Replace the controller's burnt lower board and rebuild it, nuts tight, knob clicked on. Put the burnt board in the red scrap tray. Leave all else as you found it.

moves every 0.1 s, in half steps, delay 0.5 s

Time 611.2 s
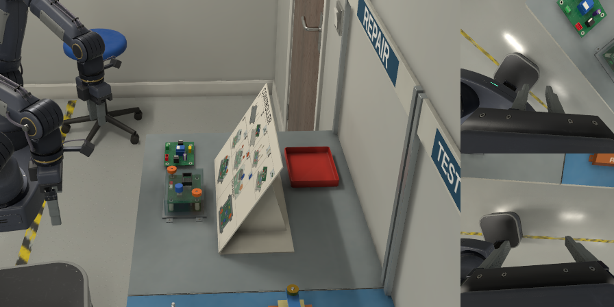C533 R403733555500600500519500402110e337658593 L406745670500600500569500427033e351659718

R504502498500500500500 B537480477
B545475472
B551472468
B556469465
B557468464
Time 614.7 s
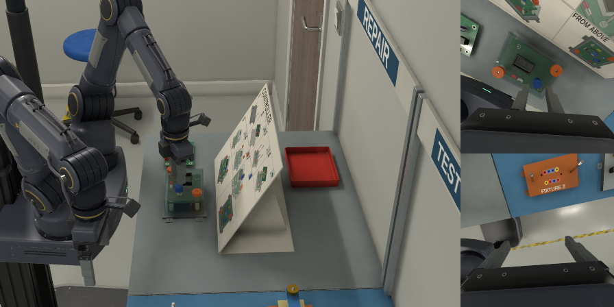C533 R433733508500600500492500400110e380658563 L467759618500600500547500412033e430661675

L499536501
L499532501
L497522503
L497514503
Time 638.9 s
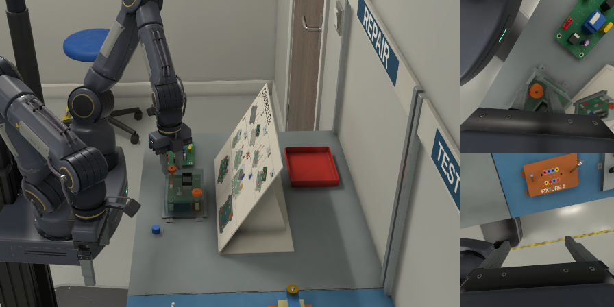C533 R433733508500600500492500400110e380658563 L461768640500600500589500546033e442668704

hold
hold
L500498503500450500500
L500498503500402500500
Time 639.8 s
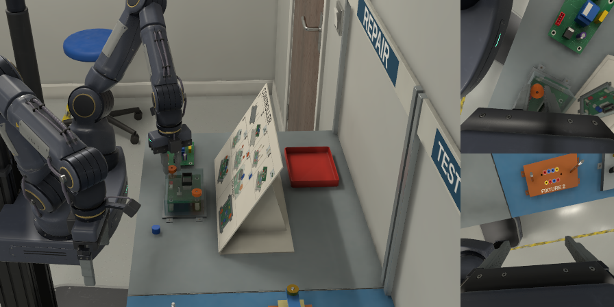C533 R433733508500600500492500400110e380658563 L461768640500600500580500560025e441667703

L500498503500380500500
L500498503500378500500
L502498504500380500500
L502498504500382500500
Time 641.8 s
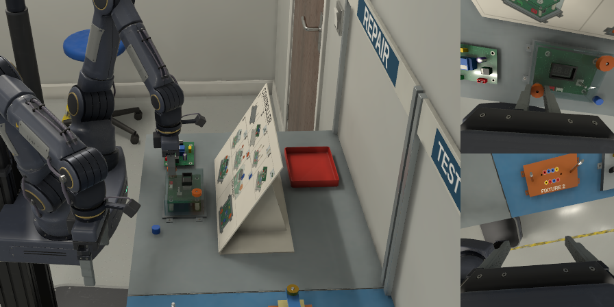C533 R433733508500600500492500400110e380658563 L461768640500600500542500409024e422657684

L499498504500382500500
L499498504500384500500
L499498504501386501500e468502455
L499498504501412501500e465506449
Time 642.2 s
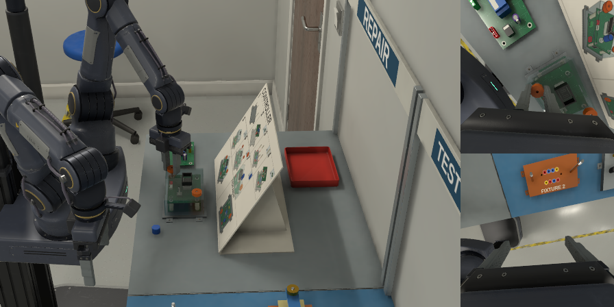C533 R433733508500600500492500400110e380658563 L461768640500600499597500475024e418656679

L499498504500444500510e467508450
L499498504500474500509
hold
hold
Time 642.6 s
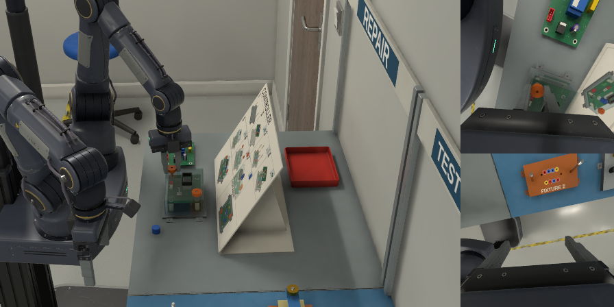C533 R433733508500600500492500400110e380658563 L461768640500600499587500549024e412656671

hold
hold
hold
hold
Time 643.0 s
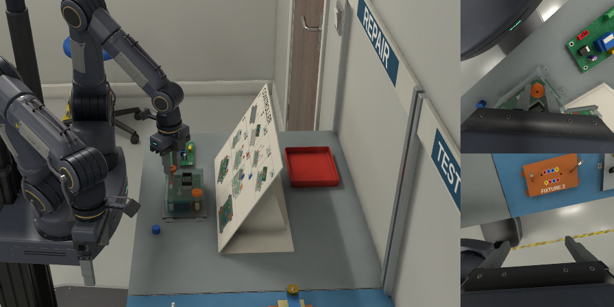C533 R433733508500600500492500400110e380658563 L461768640500600499565501576034e407657665

hold
hold
L499500501500548500500e500500500
L499500501500596500500
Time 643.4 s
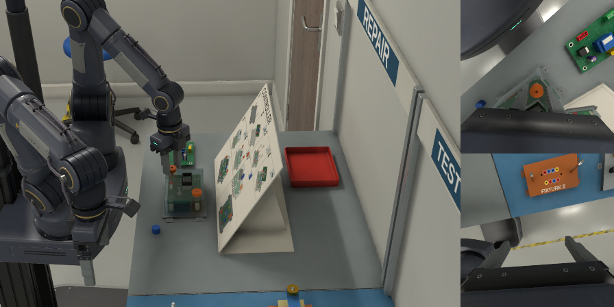C533 R433733508500600500492500400110e380658563 L461768640500600499565500576033e407657665

L499500501500616500500
L500498503500620500500
L500498503500620500500
L499498501499618499500
L497500503499618499500
L497500503500620500500
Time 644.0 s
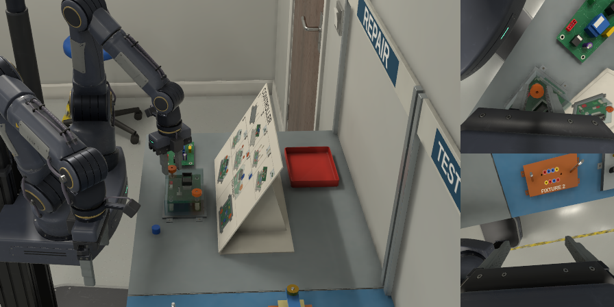C533 R433733508500600500492500400110e380658563 L461768640500600500591500540033e410657668

L499498501500618500500
L499498501500618500500
L499500501500618500500
L499500501500620500500
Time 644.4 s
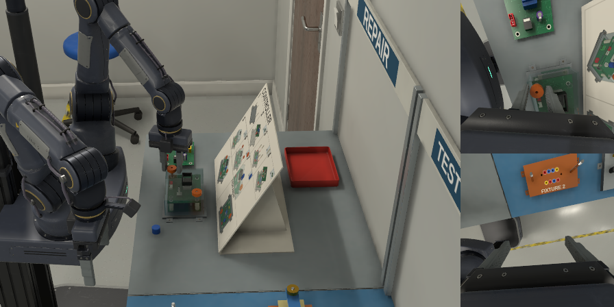C533 R433733508500600500492500400110e380658563 L461768640500600500589500455033e416656677

L499498501500616500500
L499498501500618500500
L499500501500616500500
L497500503500616500500
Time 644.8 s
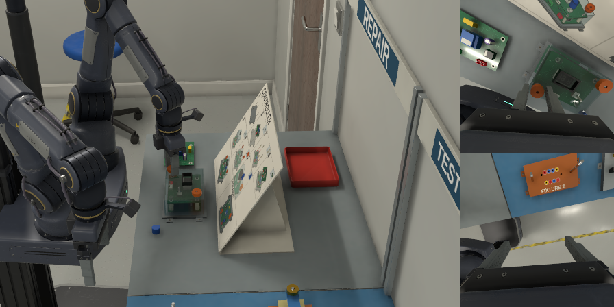C533 R433733508500600500492500400110e380658563 L461768640500600500521500402033e421657683

L497498503500620500500
L499498501499620499500e512504514
L499500501499616499500
L499500501500618500500
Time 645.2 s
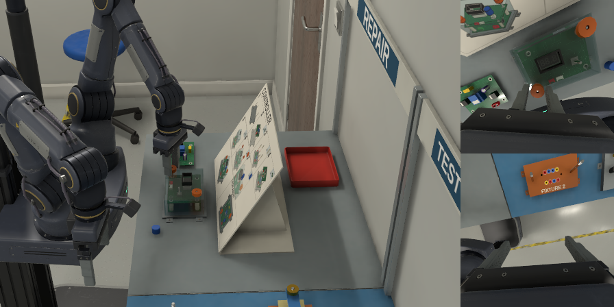C533 R433733508500600500492500400110e380658563 L461768640500600500431500428033e425658687

L499500501501618499500
L499498501501618499500
L497498503500618500500
L499500501500618500500
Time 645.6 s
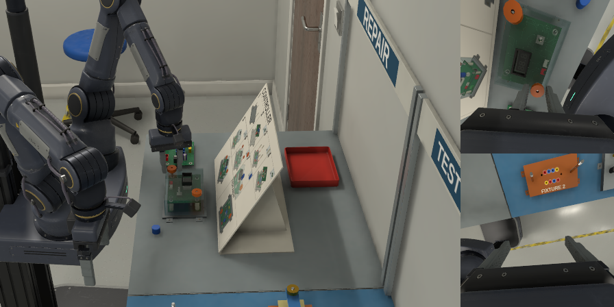C533 R433733508500600500492500400110e380658563 L461768640500600499400500497033e428659691

L499500501500618500500
L499500501500618500500
L499498501500618500500
L499498501500618500500
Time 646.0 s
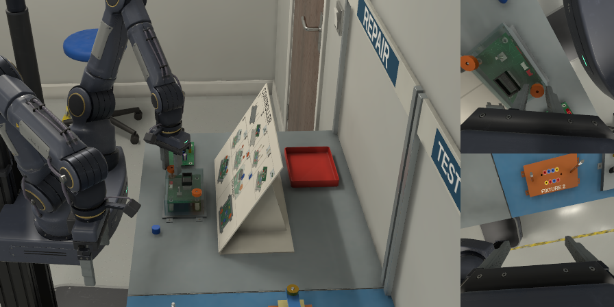C533 R433733508500600500492500400110e380658563 L461768640500600500434500575033e432661695

L499500501500618500500
L499500501499612499500
L497498503500586500500
L497498503500554500482e525522523
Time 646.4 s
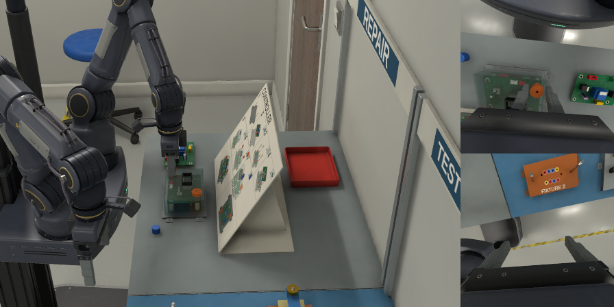C533 R433733508500600500492500400110e380658563 L461768640500600500516500599033e436663699

L499500501500526500500
hold
hold
hold
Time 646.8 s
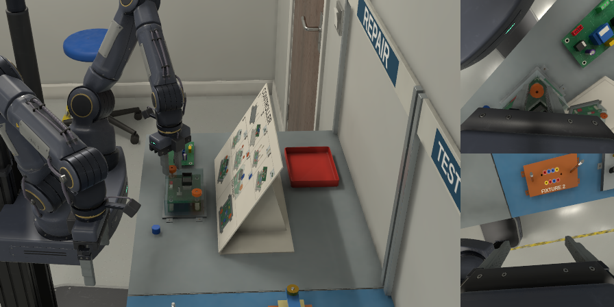C533 R433733508500600500492500400110e380658563 L461768641500600500587500549033e440666702

hold
hold
hold
L500498500499450499500
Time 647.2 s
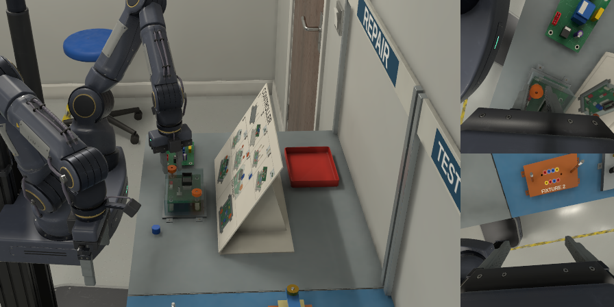C533 R433733508500600500492500400110e380658563 L461768641500600500592500538026e442668705

L500498500499402499500
L500498500500382500500
L501498501500380500500
L501498501499382499500
L501498501499380499500
L503498503500382500500
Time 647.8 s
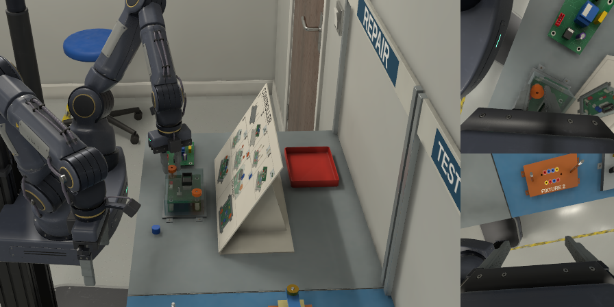C533 R433733508500600500492500400110e380658563 L461768640500600500580500560025e441667703

L502498504500380500500
L502498504499380499500
L502498504500382500500
L502498504500382500500
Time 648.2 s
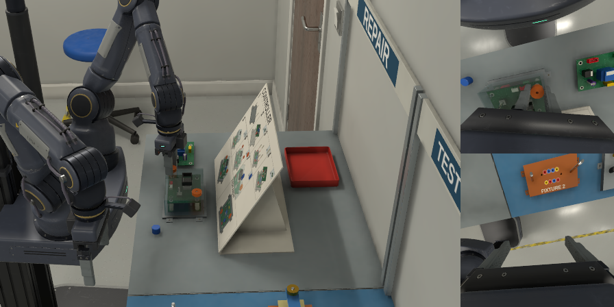C533 R433733508500600500492500400110e380658563 L460768640500600500495500600025e436664699

L500498506501380499500
L500498506501380499500
L500498506500378500500
L499498507500382500500
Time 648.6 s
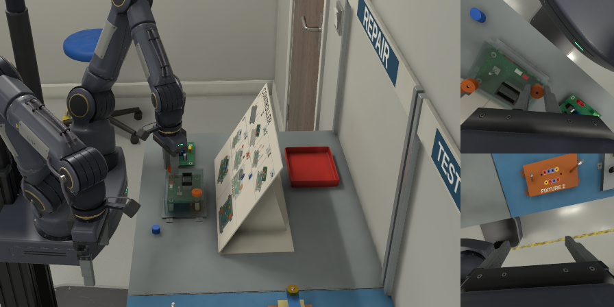C533 R433733508500600500492500400110e380658563 L461768640499600499420500560025e433662696

L499498507500382500500
L497498506501382501500
L497498506501380501500
L497498506500382500500
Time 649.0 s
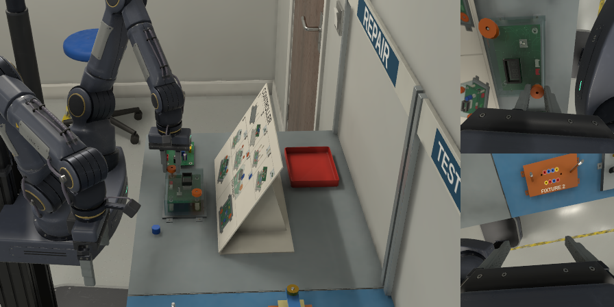C533 R433733508500600500492500400110e380658563 L461768640500600499401500487025e429660692

L496498504500380500500
L496498504499380501500
L496498504499378501500
L497496503499382501500
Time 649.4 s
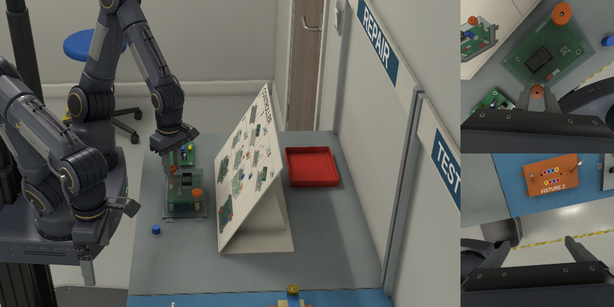C533 R433733508500600500492500400110e380658563 L461768640500600500447500415025e426659689

L497496503499380501500
L496496502500380500500
L499496501500382500500
L499498501500384500500
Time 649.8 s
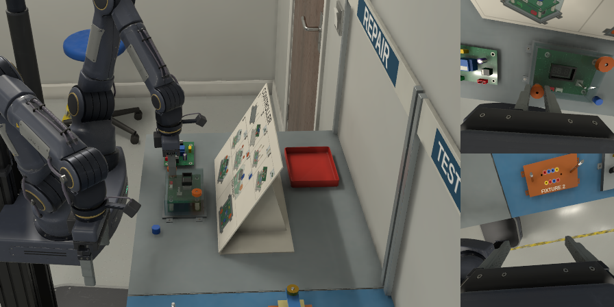C533 R433733508500600500492500400110e380658563 L461768640500600500531500405025e422657685

L499498501500382500500e472498466
L499498501500380500500
L499498501500388500500e469500457
L499498501500414500500e464502451
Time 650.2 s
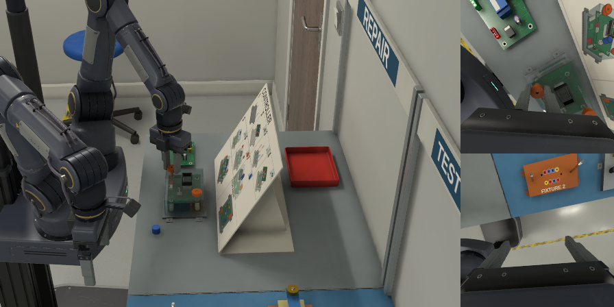C533 R433733508500600500492500400110e380658563 L461768640500600500594500465025e418656680

L499498501501446499500e465506452
L499500501501474499500
hold
L500500503
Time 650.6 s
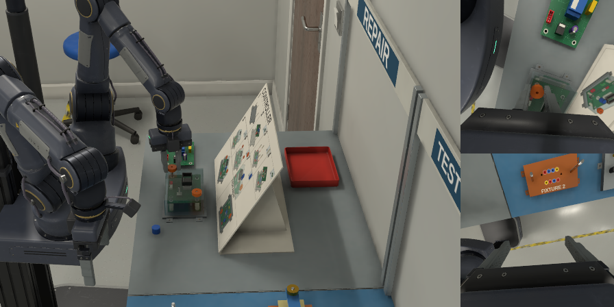C533 R433733508500600500492500400110e380658563 L461767640500600500587501549025e412656672

hold
hold
hold
L500490503e490498499
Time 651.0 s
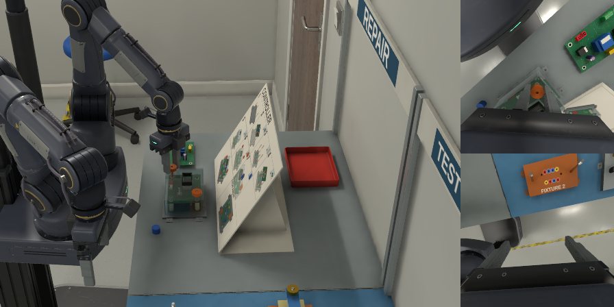C533 R433733508500600500492500400110e380658563 L461767640500600500564500576025e407657665

L500480503e482498499
L500470503e474498498
L499466499499504499500e470500494
L496468480500524500500e477500492
L493474458500550500500e494502495
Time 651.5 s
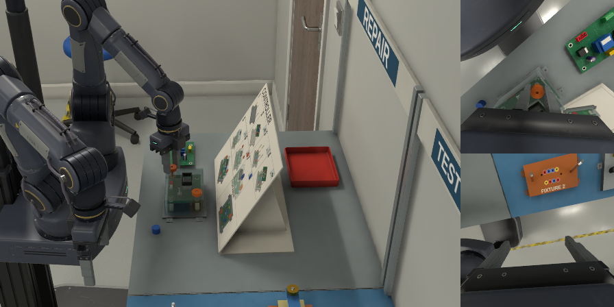C533 R433733508500600500492500400110e380658563 L461766640500600500565500576025e407657665

L490486431500578500500
L488496410500598500500
L487502401500608500500
L487506399499608501500
